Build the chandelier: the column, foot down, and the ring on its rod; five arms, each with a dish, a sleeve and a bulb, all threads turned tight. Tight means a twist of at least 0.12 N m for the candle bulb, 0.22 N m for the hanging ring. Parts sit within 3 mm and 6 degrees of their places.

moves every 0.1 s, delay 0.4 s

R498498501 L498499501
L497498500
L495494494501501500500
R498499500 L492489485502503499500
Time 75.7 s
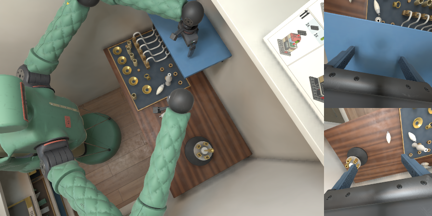C576 R518697290500600500460500592110e473662173 L531697379500600500460500592110e413663423

L487484475503506499500e504490486
L481480466504507499500e502484483
L476476457505509499500e500480480
L470475452507510499500e499477477
L464475448508511499500e496473474
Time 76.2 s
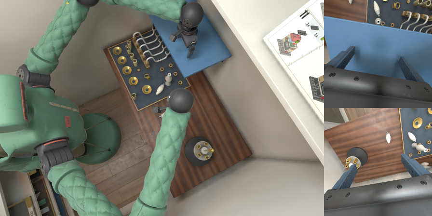C576 R518697290500600500460500592110e473663173 L528694373501600503464498593110e412659421

L461477448508512500500e494472473
L456480447510512500500e492470471
L453484449511512500500e489470470
L451488451511512500500e488471469
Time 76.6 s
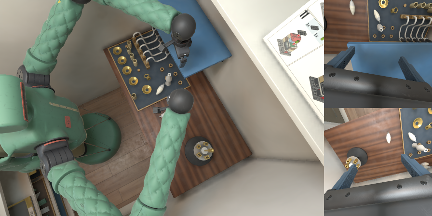C576 R518697290500600500460500592110e473663173 L516684351504599513479488597110e408647413

L450491456511511501500e487473470
L451495462511510501500e487475471
L455498469511508501500e487479473
L460501476510507501500e489483475
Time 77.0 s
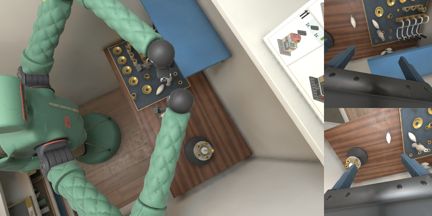C576 R518697290500600500460500592110e473662173 L499678331507596526494474596110e400631401

L466502482508506501500e491486479
L472502487507504501500e494489483
L479502490505503501500e497493486
L486501494503502501500e501497490
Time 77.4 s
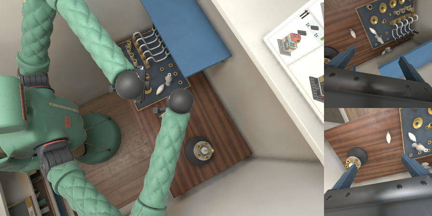C576 R518697290500600500460500592110e474662174 L477677314512589543510456589110e391620389

hold
R499498501
L498498501
hold
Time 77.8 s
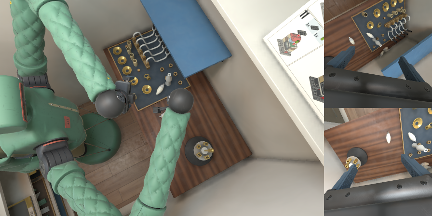C576 R518697290500600500460500592110e474662174 L468678309513586549514449585110e386615384

hold
hold
hold
L497498501
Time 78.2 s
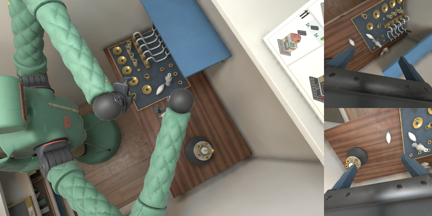C576 R518697290500600500460500592110e474662174 L467678309513586550515449585110e386615384

hold
L497498501
hold
hold
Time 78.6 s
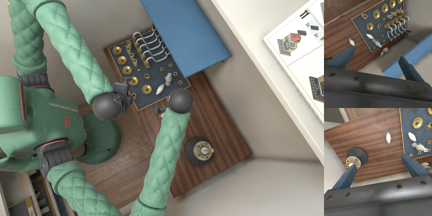C576 R518697290500600500460500592110e474662174 L467678309513586550515449585110e386615384

hold
L499499499
L500500494498502500500
L501501487496504500500
L503501480494505501500e523514500
L504502472492506502500e530518500
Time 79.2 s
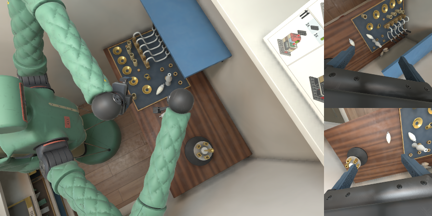C576 R518697290500600500460500592110e474662174 L467678309513586550515449585110e386615384

L504503466490508502500e533521500
L503501461488509502500e535524501
L502499458486510502500e537527501
L501496457485510502500e538530501
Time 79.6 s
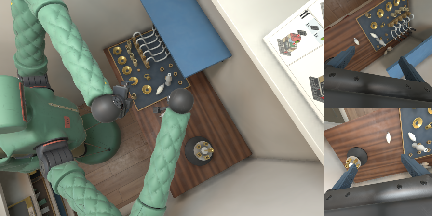C576 R518697290500600500460500592110e474662174 L468678302515589543521455587110e392619384

L499493459484510503500e538532501
L499490460483510503500e538534501
L499487463483509503500e536534501
L498486467483508503500e533534500
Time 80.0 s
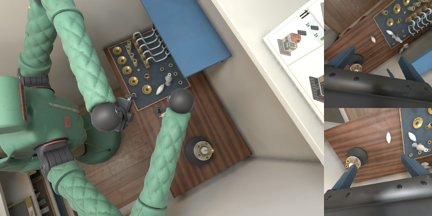C576 R518697290500600500460500592110e474662174 L470679284516596523534473590110e406628384

L497485472484507503500e529532499
L498484478486506503500e526530499
L498485483488504502500e522526499
L498488487490503502500e518522499
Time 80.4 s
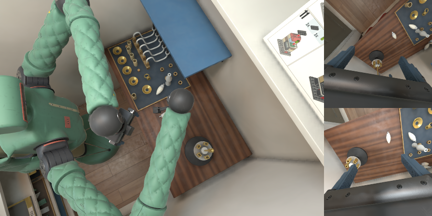C576 R518697290500600500460500592110e474662174 L470674265512599493549500587110e419641385

L498491492494503501500e513517498
L498495497497501500500
L498498500499500500500
L498498501
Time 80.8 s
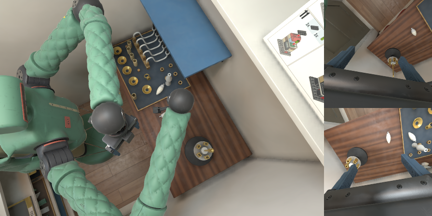C576 R518697290500600500460500592110e474662174 L470669257508597476554516582110e427651385

hold
hold
hold
hold
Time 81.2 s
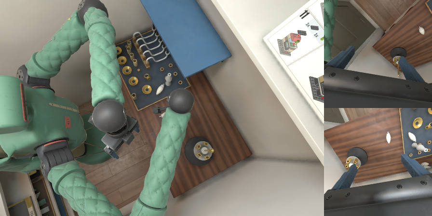C576 R518697290500600500460500592110e474662174 L470667256506596472556520581110e428652385

B502505496
B506515485
B512528472
B517539463
B521547454
B524552450
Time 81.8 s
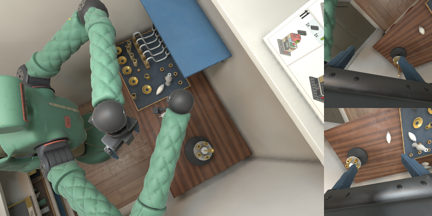C576 R518697288500600500463500593110e471662175 L469667255505596472558520579110e430652386

B524552450
B522549452
B519543458
L497499498500500500500 B514532468
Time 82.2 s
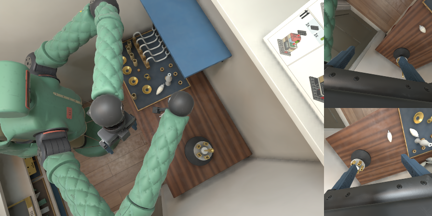C576 R518697287500600500476500597110e457662179 L465667261501596471569520570110e444652395

B509520481
L498498500
hold
hold
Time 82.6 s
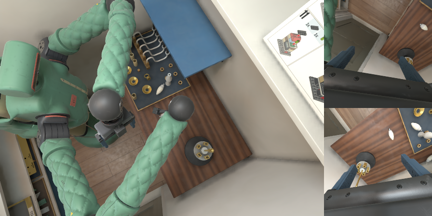C576 R518697283500600500487500599110e443663183 L463667263498596471576520562110e458652398

hold
hold
hold
hold
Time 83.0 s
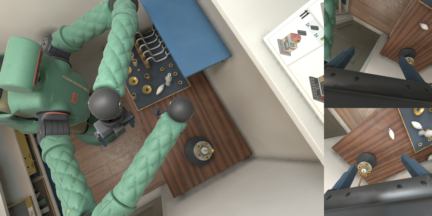C576 R518697282500600500488500599110e441663184 L462667263498596471577520561110e459652399

hold
hold
hold
hold
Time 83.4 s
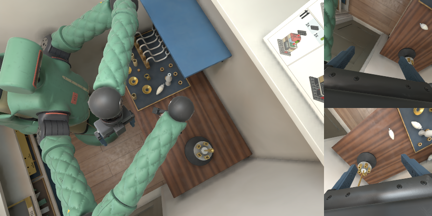C576 R518697283500600500488500599110e442662185 L463667264498596471577520561110e459652400

hold
R499499502 L499496502
Re505501501 L498495501e504501497
L498494501e504499497
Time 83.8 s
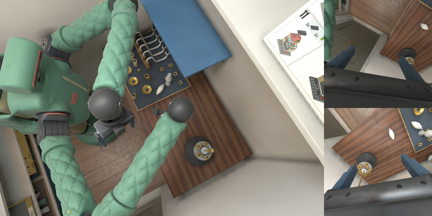C576 R518697283500600500488500599110e442662185 L462667264498596471577520561110e459652399

L498493501e504498497
L498492501e503498497
Re505498500 L499491501e503497497
Re505497500 L499489502e504496497
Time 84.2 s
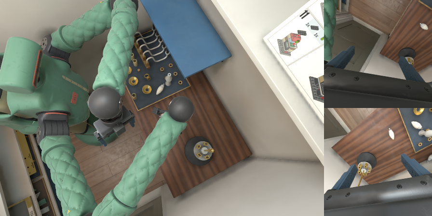C576 R518697283500600500488500599110e442661184 L462665264498596471577520561110e459651400

Re505496500 L498488502e504495497
R498499501e505496499 L498488501e503493497
Re506495499 L498487501e503492496
Re506495499 L498485501e504491497
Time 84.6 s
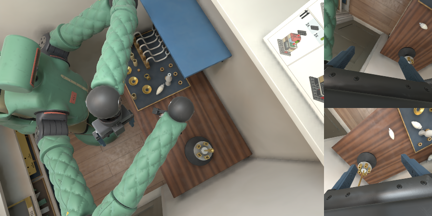C576 R518697283500600500488500599110e442659184 L462661264498596471577520561110e459647400

R499499501e506494499 L499484501e504491497
Re506493500 L499483501e504489496
Re506492499 L498482501e504488497
Re506492499 L498481501e503487497
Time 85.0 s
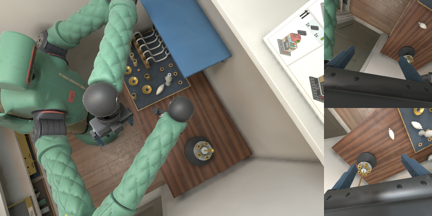C576 R518697283500600500488500599110e443656183 L462657264498596471577520561110e459642400

Re506491499 L498480501e503487497
Re506491500 L498480501e504487497
Re507490499 L498479501e504485497
Re507490499 L499479502e504484497
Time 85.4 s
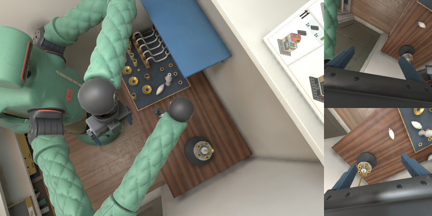C576 R518697283500600500488500599110e444651181 L462649264498596471577520561110e459634400

Re506489499 L499478502e504484497
Re506490500 L498478501e504485496
Re507491500 L498477501e503485496
Re507491500 L498476501e503484496
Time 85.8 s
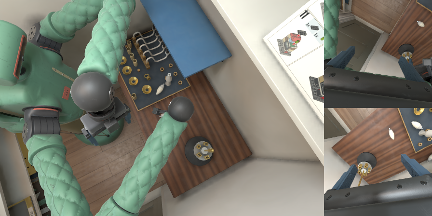C576 R518697283500600500488500599110e445645180 L463639264498596471577520561110e459625400

Re507490500 L498475501e503483496
R498499501e507490501 L498476501e503484496
Re507490501 L498476502e503485496
Re507490501 L498478502e504485496
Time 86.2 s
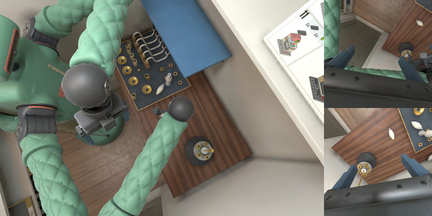C576 R518697283500600500488500599110e446640179 L462629264498596471577520561110e459616399

Re507490501 L498479502e504485496
Re507490501 L498479501e504485496
Re507490501 L498477501e504484496
Re507489502 L498477501e504484496
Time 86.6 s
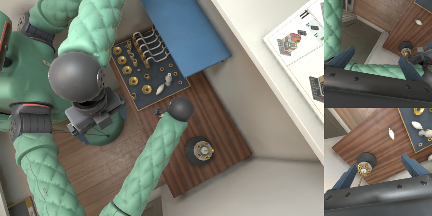C576 R518697283500600500488500599110e447634179 L462620264498596471577520561110e459607399

Re507490502 L498478501e504485496
Re507490502 L498479502e504485496
Re507490502 L499479502e504485496
Re508490502 L499479501e504485496
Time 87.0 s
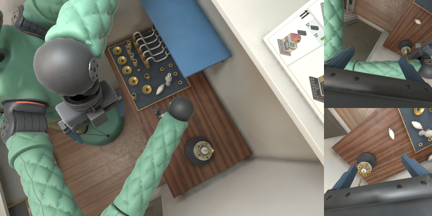C576 R518697283500600500488500599110e449628178 L462611264498596471577520561110e459598399

Re508490502 L498477501e504484496
Re508489502 L498477501e504484496
Re508489503 L498477502e504484496
Re508490503 L497479502e504485496
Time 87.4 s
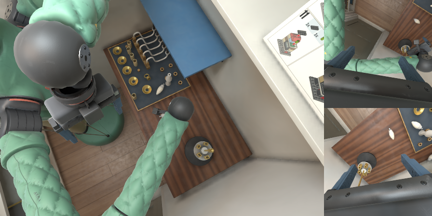C576 R518697283500600500488500599110e450622178 L463603264498596471577520561110e459589399

Re508490503 L498479501e504485496
Re508489503 L498479501e504484496
Re508490504 L498480501e505485496
Re508489504 L498481502e505486497
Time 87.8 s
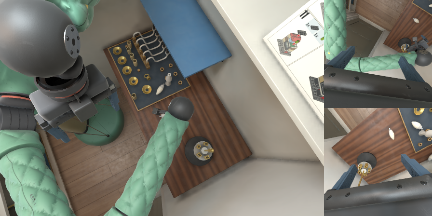C576 R518697283500600500488500599110e452616178 L462594264498596471577520561110e459580400

Re508490504 L498482502e505487497
Re508492504 L498482502e504488496
R498498501e507494504 L498484501e504490495
Re506494503 L498484501e504492495
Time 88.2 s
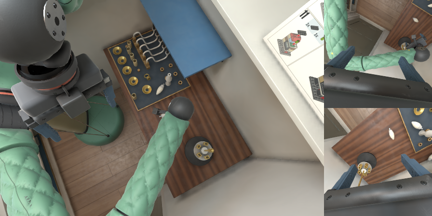C576 R518697283500600500488500599110e454610179 L462585264498596471577520561110e459571400

Re507495504 L498485501e504493495
Re507496504 L498486501e504494496
Re506496504 L498487501e504494496
Re506497504 L498489502e504496496
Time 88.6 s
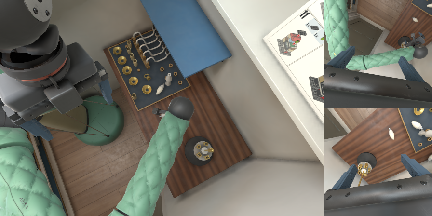C576 R518697283500600500488500599110e455605179 L462579264498596471577520561110e459563400

R499497501e506498503 L498490502e504497496
Re505499503 L498491502e504498496
L498492501e504499495
R498498501 L498493501e504501495
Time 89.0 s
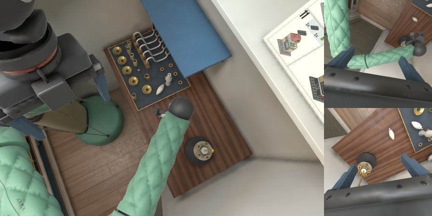C576 R518697283500600500488500599110e457602180 L463574264498596471577520561110e459559400

L498494501e504502495
Le504503496
L497497502
hold
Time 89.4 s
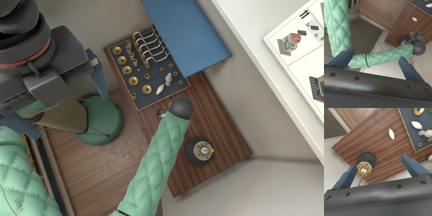C576 R518697283500600500488500599110e457600180 L463571264498596471577520561110e459556400

hold
hold
R501509499501501498500
R505522497504503496500 L498498501
